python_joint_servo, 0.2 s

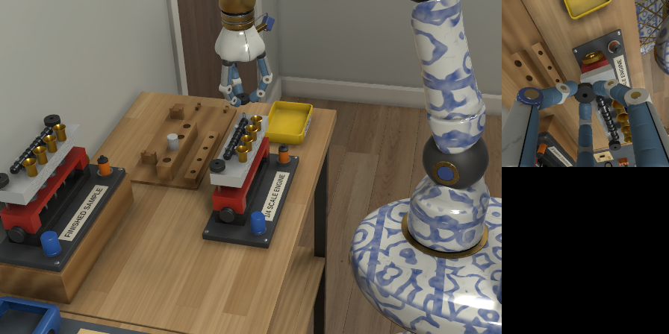R joints 15 8 7 94 -1 78 -137, 464 -65 173, 1 0 -100, -63 78 -1, 23, tips 0 -20 146, 17 9 146, -17 10 146. Torso joints 428. Base. Camera 105 1057 872, 24 -77 -60, -96 -26 -5
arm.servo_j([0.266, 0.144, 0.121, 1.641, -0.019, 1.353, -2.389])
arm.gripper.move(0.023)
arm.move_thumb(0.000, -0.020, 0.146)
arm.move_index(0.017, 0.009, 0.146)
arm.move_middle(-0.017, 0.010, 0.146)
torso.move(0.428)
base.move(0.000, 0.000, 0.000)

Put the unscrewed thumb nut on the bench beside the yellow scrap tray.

arm.servo_j([0.305, 0.199, 0.073, 1.554, -0.017, 1.384, -2.294])
arm.gripper.move(0.008)
arm.move_thumb(0.000, -0.015, 0.144)
arm.move_index(0.010, 0.005, 0.143)
arm.move_middle(-0.010, 0.006, 0.144)
